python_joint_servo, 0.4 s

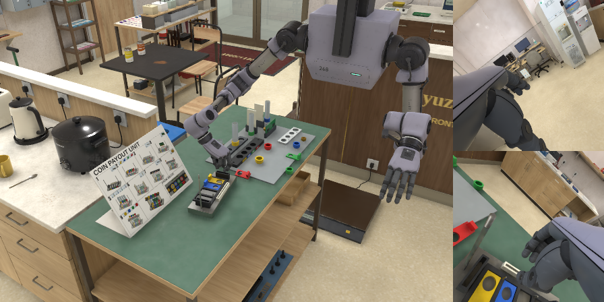R joints -8 44 100 82 -89 -92, 323 -389 133, 2 2 -100, -15 99 2, 23, tips 15 28 125, 22 66 125, 5 66 125, -11 40 66, -27 38 60. L joints 0 12 138 7 -80 11, 470 293 367, 33 -4 -94, -94 -3 -33, 96, tips 15 12 123, 26 -105 124, 5 -106 125, -16 -106 122, -40 -102 103. Torso joints 669. Base. Camera 1513 393 1116, -71 -45 -53, -52 85 -3
right.servo_j([-0.142, 0.768, 1.746, 1.426, -1.556, -1.613])
right.gripper.move(0.023)
right.move_thumb(0.015, 0.028, 0.125)
right.move_index(0.022, 0.066, 0.125)
right.move_middle(0.005, 0.066, 0.125)
right.move_ring(-0.011, 0.040, 0.066)
right.move_little(-0.027, 0.038, 0.060)
left.servo_j([0.000, 0.206, 2.402, 0.127, -1.405, 0.194])
left.gripper.move(0.096)
left.move_thumb(0.015, 0.012, 0.123)
left.move_index(0.026, -0.105, 0.124)
left.move_middle(0.005, -0.106, 0.125)
left.move_ring(-0.016, -0.106, 0.122)
left.move_little(-0.040, -0.102, 0.103)
torso.move(0.669)
base.move(0.000, 0.000, 0.000)

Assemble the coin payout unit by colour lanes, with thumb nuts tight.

right.servo_j([-0.226, 0.771, 1.908, 1.408, -1.511, -1.479])
right.move_thumb(0.015, 0.027, 0.124)
left.servo_j([0.002, 0.203, 2.401, 0.125, -1.405, 0.191])
